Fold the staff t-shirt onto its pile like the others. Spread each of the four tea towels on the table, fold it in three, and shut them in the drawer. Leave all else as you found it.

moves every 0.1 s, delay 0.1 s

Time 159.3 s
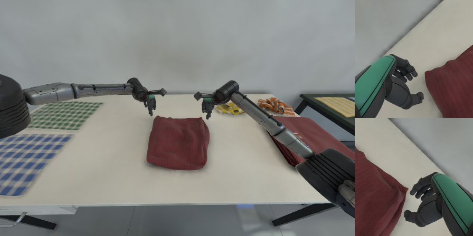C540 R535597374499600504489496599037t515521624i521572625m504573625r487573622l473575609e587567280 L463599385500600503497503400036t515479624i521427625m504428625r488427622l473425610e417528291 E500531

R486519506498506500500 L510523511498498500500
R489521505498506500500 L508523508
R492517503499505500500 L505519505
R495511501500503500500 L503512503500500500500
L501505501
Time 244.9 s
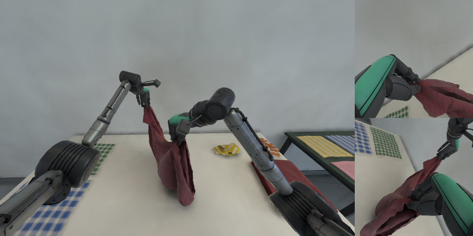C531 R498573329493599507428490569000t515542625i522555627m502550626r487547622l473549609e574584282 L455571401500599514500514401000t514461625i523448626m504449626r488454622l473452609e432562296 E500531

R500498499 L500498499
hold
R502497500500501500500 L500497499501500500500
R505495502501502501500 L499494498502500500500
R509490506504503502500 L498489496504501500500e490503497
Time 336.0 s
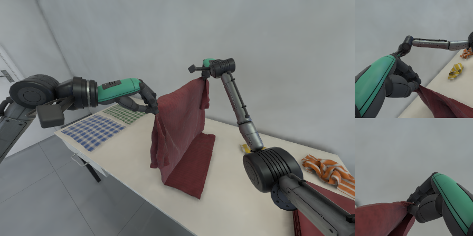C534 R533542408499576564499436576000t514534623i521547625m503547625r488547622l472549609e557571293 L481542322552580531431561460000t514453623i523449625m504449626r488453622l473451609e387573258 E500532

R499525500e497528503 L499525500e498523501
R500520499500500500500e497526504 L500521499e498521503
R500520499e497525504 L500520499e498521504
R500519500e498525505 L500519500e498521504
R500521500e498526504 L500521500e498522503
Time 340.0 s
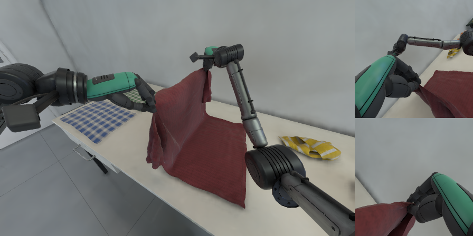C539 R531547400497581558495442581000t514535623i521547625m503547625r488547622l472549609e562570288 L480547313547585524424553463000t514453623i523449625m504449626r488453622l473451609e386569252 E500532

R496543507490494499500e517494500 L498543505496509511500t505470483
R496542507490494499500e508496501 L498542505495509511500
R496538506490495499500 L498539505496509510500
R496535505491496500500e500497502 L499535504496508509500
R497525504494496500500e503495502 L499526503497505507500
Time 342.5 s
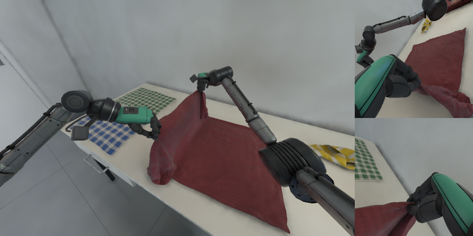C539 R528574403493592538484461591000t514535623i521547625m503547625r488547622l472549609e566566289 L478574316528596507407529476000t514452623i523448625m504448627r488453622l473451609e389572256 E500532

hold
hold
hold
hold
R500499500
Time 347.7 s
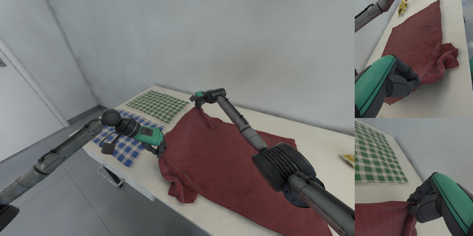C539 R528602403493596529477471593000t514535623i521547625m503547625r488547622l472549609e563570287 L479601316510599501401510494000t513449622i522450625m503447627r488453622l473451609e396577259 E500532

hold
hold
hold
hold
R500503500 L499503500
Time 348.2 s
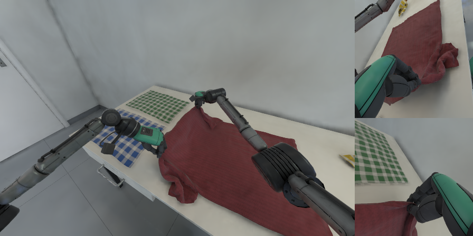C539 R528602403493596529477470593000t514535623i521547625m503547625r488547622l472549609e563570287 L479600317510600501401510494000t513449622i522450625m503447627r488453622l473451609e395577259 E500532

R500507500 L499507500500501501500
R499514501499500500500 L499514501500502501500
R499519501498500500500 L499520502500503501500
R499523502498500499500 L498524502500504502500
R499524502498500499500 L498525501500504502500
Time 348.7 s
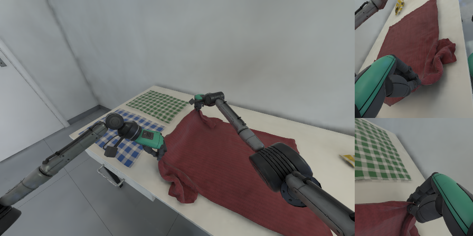C539 R528608404493596527477472593000t514535623i521547625m503547625r488547622l472549609e561570287 L478607317509600500400509497000t513449622i522450625m503447627r488453622l473451609e396578258 E500532

R498523502 L498524501500504502500
R499521501498500500500 L497522502500504502500
R499516500 L498517501
R500511501 L499511500500502501500
L500505500
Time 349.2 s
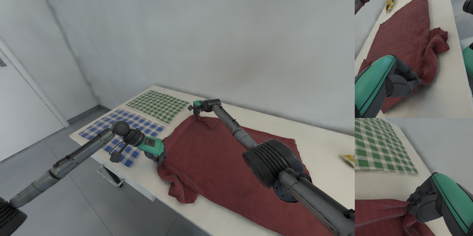C539 R527619404494597524477475594000t514535623i521547625m503547625r488547622l472549609e556568289 L477618318505600500400505503000t513449622i522450625m503447627r488453622l473451609e398581258 E500532

R500501500
hold
hold
Rt505531486 Lt506474485i497515492
Rt503522491i499492496m501499497r499506500l499505501 Lt504486492i498507496m501506495r499494501l498495501
Rt501503499i500510501m500513500r499513501l499513501 Lt502509500i499491500m500490499r499484501l498487501
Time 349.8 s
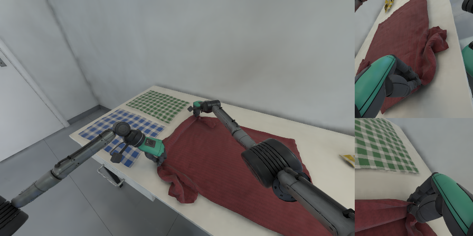C539 R527620404494597524477475594000t514535623i521548625m504547625r488548622l472550609e556568289 L477619318505600500400505504000t513449622i522450625m503447627r487452622l472450609e399581258 E500532

Rt501488501i500520501m500525502r499525502l500519500 Lt502523503i500481502m501486499r500477500l499480500
Rt501484502i500522500m500520501r500517500l501519499 Lt501531504i500486501m501487499r500481500l501481500
Ri500517500m501513500r501510499l501512499 Lt501525502i499487500m501488499r501490499l501489499
Rt500494501i500507500r501503498 Lt500511500m500493499l501494499
Rt500499500m500501499 Lt500502500m500497500
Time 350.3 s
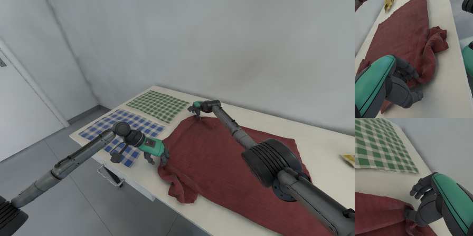C539 R527620404494597524477475594035t515522625i521572625m504572626r487571622l472573609e556568289 L477619318505600500400505504034t515479624i521430625m504429625r488429622l472428609e399581258 E500532

Lr500499500
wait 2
L500500500
R499500499
hold
L500500499
R500500500
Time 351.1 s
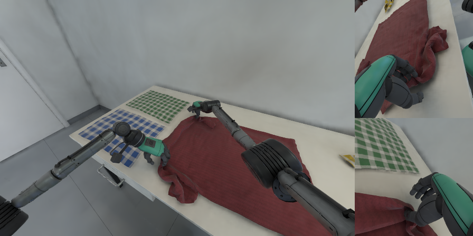C539 R527620404494597524477475594034t515522625i521572626m504571625r488572621l472573609e556568289 L477619318505600500400505504034t515478624i521429625m504429625r488428622l472426609e399581258 E500532

hold
L500500500
R500500499
hold
L500500500
R500500500
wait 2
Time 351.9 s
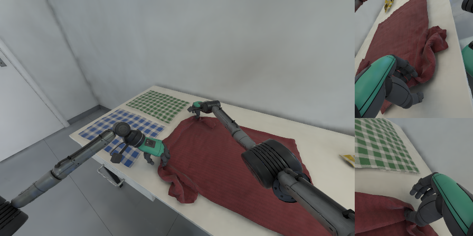C539 R527620404494597524477475594034t515522625i521572626m504571625r488572621l472573609e556568289 L477619318505600500400505504034t515478624i521429625m504429625r488428622l472426609e399581258 E500532

hold
R500495499 L500496500
R500490498 L500490500
R501482497 L499481500
R501477496499500500500 L498476501500499500500
R503478494498501499500 L497478502500494500500
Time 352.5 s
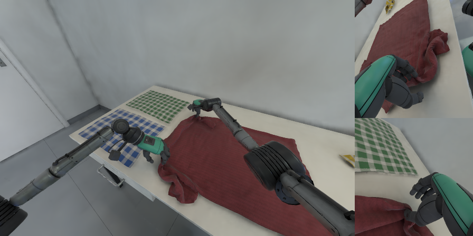C539 R527614403494597524477475594034t515522625i521572626m504571625r488572621l472573609e559570288 L477613318505600500400505503034t515478624i521429625m504429625r488428622l472426609e398579259 E500532

R505482491497502499500 L496484502500490501500
R509487488496503499500 L496488502500487501500
R513488486496503500500 L496489503500486501500
R517490484496503500500 L496490503499485501500
R520489481496503500500 L496491503499486501500
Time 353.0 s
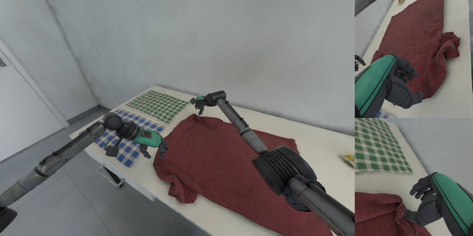C539 R532607397496598519481481596034t515522625i521572626m504571625r488572621l472573609e566573285 L475606320503600500402503481034t515478624i521428625m504429625r488428622l472426609e394577257 E500532

R523491478495503499500 L496492504500486501500
R526492476495503499500 L494493505500486501500
R531494473495503499500 L494494505500486501500
R535495470496503500500 L495495504500486501500
R538496467496502500500e534507478 L495496504500486501500
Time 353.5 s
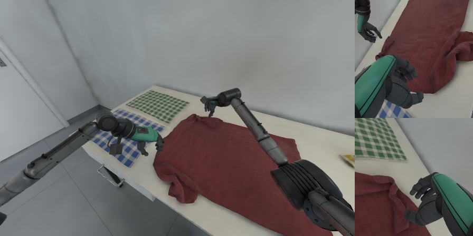C539 R545603386498599512486488598034t515522625i521572626m504571625r488572621l472573609e575577279 L472603322502600500408502460034t515478624i521428625m504429625r488428622l472426609e392576256 E500532

R540497466495502499500 L494496505500486501500
R539498467495503499500 L494497505500487501500
R535499470496503500500 L495499505500489501500
R527499478 L497499503500492501500
R518499486498500500500 L498500502500495501500
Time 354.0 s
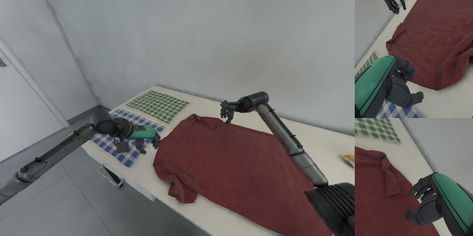C539 R565602369499600506491494599034t515522625i521572626m504571625r488572621l472573609e593580265 L469602324501600500420501440034t515478624i521428625m504429625r488428622l472426609e391575254 E500532

R508500493 L499500501
hold
hold
hold
R500499500 L500499500
R500495500e499496500 L500495500e500495500
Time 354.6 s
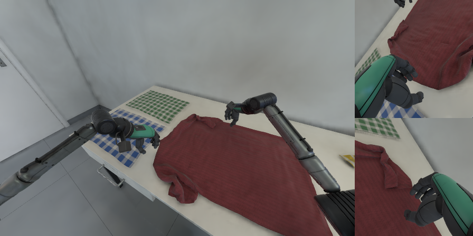C539 R567602367499600505491495599034t515522625i521572626m504571625r488572621l472573609e595580264 L469602325500600500421500438034t515478624i521428625m504429625r488428622l472426609e391575254 E500532

R500487500e498490499 L500488500e501489499
R500479500501500500500e496481498 L500480499e502481497
R500474499e495476498 L500475499e503477497
R500471499e495473499 L500471499e503474498
R501473500e496474499 L500473499e503476498
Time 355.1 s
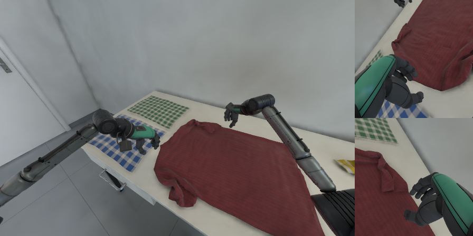C537 R567601371499600506490494599034t515522625i521572626m504571625r488572621l472573609e593581268 L469601329500600500421500438034t515478624i521428625m504429625r488428622l472426609e392576258 E500532

R500475500e496475499 L500475500e502477498
R500480500e496477498 L500479500e502478497
R500480500e496477498 L500480500e502478497
R500479500e496477499 L500479500e502478497
R500478500e496477499 L500479500e502478497
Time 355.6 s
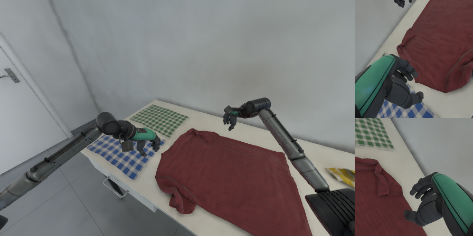C535 R567602375499600506490494599034t515522625i521572626m504571625r488572621l472573609e591581271 L469602333500600500421500438034t515478624i521428625m504429625r488428622l472426609e393577261 E500532

R500479500e496477499 L500479500e502478497
R500480500e496477498 L500480500e502478497
R500480500e496477498 L500480500e502478497
R500481500e496477498 L500481500e502479497
R500485499e496479498 L500484500e503480496
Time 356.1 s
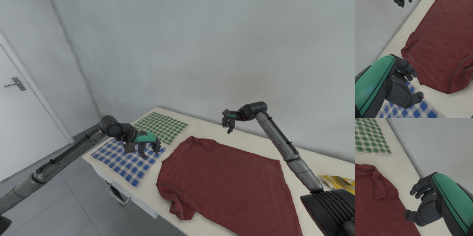C533 R567604379499600506490494599034t515522625i521572626m504571625r488572621l472573609e589583274 L469604336500600500421500438034t515478624i521428625m504429625r488428622l472426609e394579263 E500532

R500492499e496486498 L500491500e502487497
R500498500
R500502500499501500500
hold
R500497501500500500500
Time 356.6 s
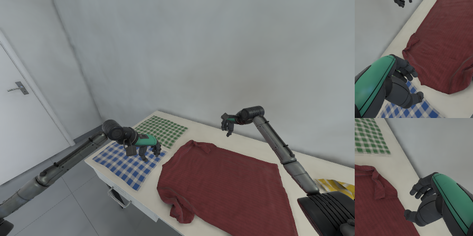C533 R567607379499600504491496600034t515522625i521572626m504571625r488572621l472573609e588583274 L469607337500600500421500438034t515478624i521428625m504429625r488428622l472426609e395579263 E500532

R500497500
B498500497
B493498488
B484496473
L501498497500500500500 B475493458
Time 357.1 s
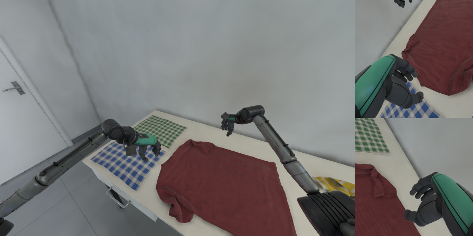C533 R567607379500600504491496599034t515522625i521572626m504571625r488572621l472573609e589583273 L469607337500600500421500438034t515478624i521428625m504429625r488428622l472426609e396579261 E500532

B466492445
B460491435
B456491427
B454490423
B453490423
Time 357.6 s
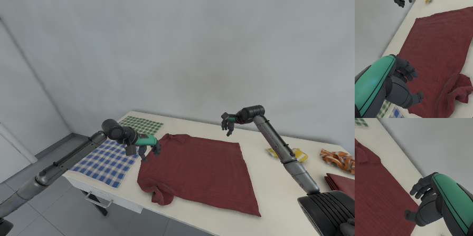C533 R567607380499600505491495599034t515522625i521572626m504571625r488572621l472573609e585583279 L469606337500600500421500438034t515478624i521428625m504429625r488428622l472426609e392579262 E500532

B455490426
L500499500 B459491432
B465492440
B472494452
B480495467
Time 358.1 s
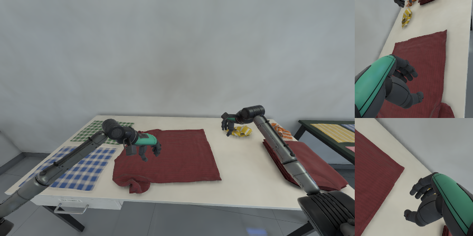C532 R567606380499600505491495599034t515522625i521572626m504571625r488572621l472573609e587583275 L469606337500600500421500438034t515478624i521428625m504429625r488428622l472426609e394579264 E500532

B489497483
hold
hold
hold
hold
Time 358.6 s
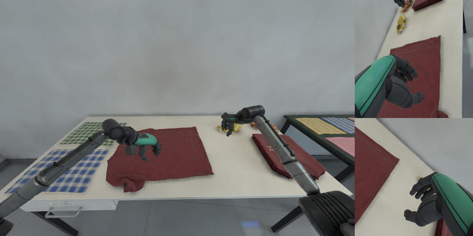C533 R567607379499600505491495599034t515522625i521572626m504571625r488572621l472573609e588583274 L469607337500600500421500438034t515478624i521428625m504429625r488428622l472426609e395579262 E500532

hold
hold
E500510
E500534
E500564
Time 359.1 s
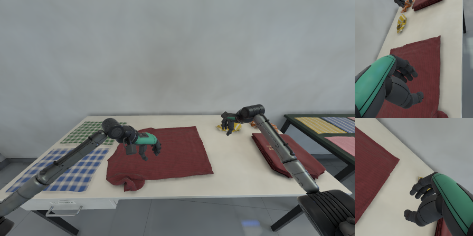C535 R567606380499600505491495599034t515522625i521572626m504571625r488572621l472573609e588582275 L469605337500600500421500438034t515478624i521428625m504429625r488428622l472426609e395578263 E500534

E500583
E500582
E500559
hold
hold
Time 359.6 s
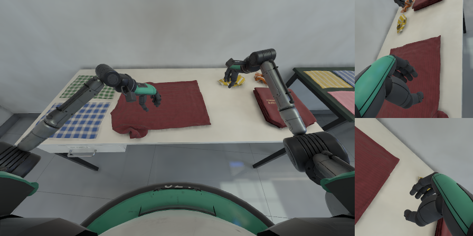C555 R567598384499600505491495599034t515522625i521572626m504571625r488572621l472573609e588574279 L469598342500600500421500438034t515478624i521428625m504429625r488428622l472426609e395571268 E500554

hold
hold
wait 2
R498501497500499500500t500503500i500497500m500498501r500498500l500498500 L497501499500498500500t500498500i500501500m500502500r500502500l500502500
R495503494t500504499m500499500r500497500 L493503498500496500500t500496499m500501500
R490507489499497500500t501513497i500493498m500497499 L485506496500492500500t501489498i500505499m500502499
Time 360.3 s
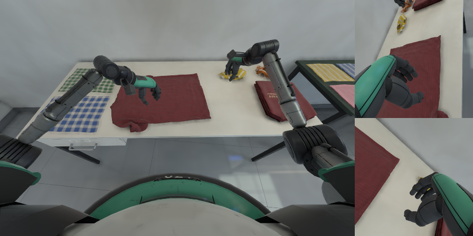C555 R567598384499600505490495599032t515523625i521570626m504571626r488571621l472572609e588575278 L468598342500600500422500437032t515477624i521429625m504430625r488429622l472427609e394570267 E500554

R486510484499495500500t500503499i500498499m500499499 L479510495500488500500t500499500i500499500m499500500
R483516481499494500500t500507499i500496499m500497500 L474514494500484500500t500495499i500502500m500502500
R481520480499493499500t499494502i500502501m500499501 L471519493500482500500t499505501i500499501m500500501
R481525480498493499500t500500501i500501500m500500501 L471522494500481501500
R483527482498493500500t500495501i500503501 L472525494500481501500
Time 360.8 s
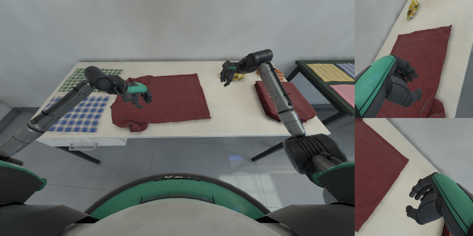C555 R559605376500600503481497598023t515529624i521566625m504568625r488569621l472571609e589580272 L456605339500600500440500420027t515473624i521431625m504431625r488430622l472428609e386569256 E500554

R484530484498493500500t500497500 L472526496500481500500
R485532486498493500500 L473528496500481500500
R486534487499495500500 L473529498500482501500
R488536488499497500500 L474531498500483501500
R489540490499501500500 L475534499500485500500
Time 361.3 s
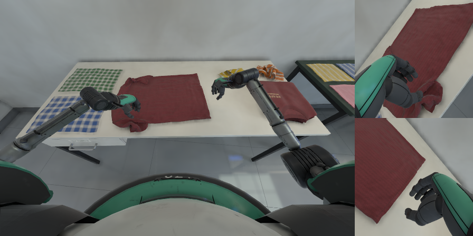C555 R551622368500600501471499596028t515525624i521569626m504568626r488569621l472571609e588585266 L442619337500600500469500405030t515476624i521430626m504431626r488430622l472428609e383569246 E500554

R490544492500504500500 L477537499500487500500
R491544494500505500500 L479538500500489500500
R493541495500505500500 L482534500500491501500
R496530497 L487525499501493501500
R498520498501502500500 L493516499501496501500
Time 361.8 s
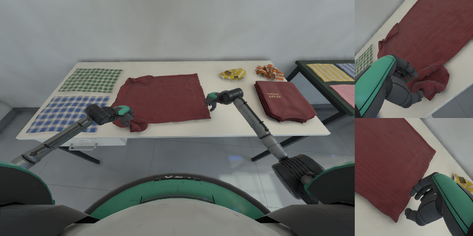C555 R547643364500600499477501597028t515525624i521569626m504568626r488569621l472571609e582590261 L432637337500600500489500401030t515476624i521430626m504431626r488430622l472428609e386573241 E500554

R499508499 L497507500500498500500
L499502500
hold
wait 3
L501500501
R500500500
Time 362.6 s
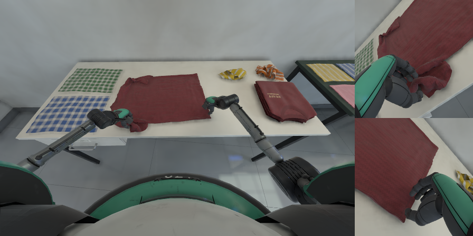C555 R546646364500600500478500598028t515525624i521569626m504568626r488569621l472571609e581591261 L430640337500600500492500400030t515476624i521430626m504431626r488430622l472428609e386574240 E500554

L500500501
hold
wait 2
R500501500 L500501499
R500502500 L501503499
R501504499 L501506499
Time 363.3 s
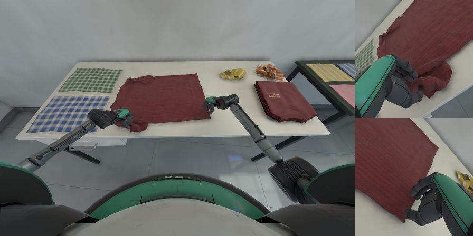C555 R546647364500600500478500598028t515525624i521569626m504568626r488569621l472571609e581591261 L430640337500600500492500400030t515476624i521430626m504431626r488430622l472428609e387574241 E500554

R501506498 L501509498
R501508498 L501512498
R500509498 L501513497
R500509498 L502513498
R500509498 L502514497
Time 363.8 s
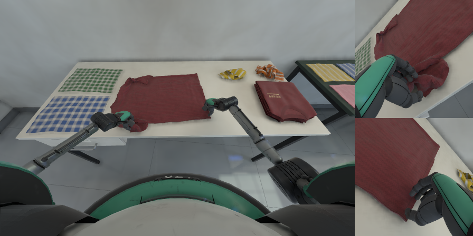C555 R547650363500600500478500598028t515525624i521569626m504568626r488569621l472571609e581591260 L431646336500600500492500400030t515476624i521430626m504431626r488430622l472428609e389577240 E500554

R501509498 L502514497
R501509498 L501514497
R501508498 L501513498
R500507498 L501511498
R500505498 L501507499
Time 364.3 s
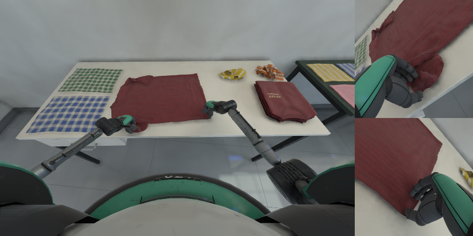C555 R547655362500600501478499598028t515525624i521569626m504568626r488569621l472571609e580592259 L432653335500600500492500400030t515476624i521430626m504431626r488430622l472428609e391580239 E500554

R500504499 L500505499
hold
R500503499499500500500i500499500 Lm500499500
hold
hold
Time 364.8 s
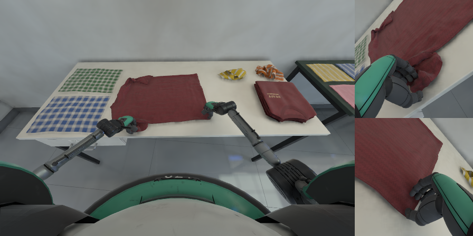C555 R547655362500600501478499597028t515526624i521569626m504569625r488569621l472571609e580592260 L432654336500600501492501400030t515476624i521431625m504431625r488430622l472428609e391580239 E500554

Rt500504501i500494500m500495500r500496500l501495500 Lt500495500i500505500m500504500r500505500l500505500
Rt500504500
Rt500505500i500494500m500495500r500496500l500495500 Lt500495500i500505500r500505500l500505500
Rt500506500i500494500m500495500r500496500l500495500 Lt500496500i500506500m500504501r500505500l500505500
Ri500494500m500495500r500496500l500495500 Lt500496500m500504501r500505500l500505500
Rt500505500i500493500m500495500r500496500l500495500 L500504498t500496500i500506500m500504500r500506500l500505500
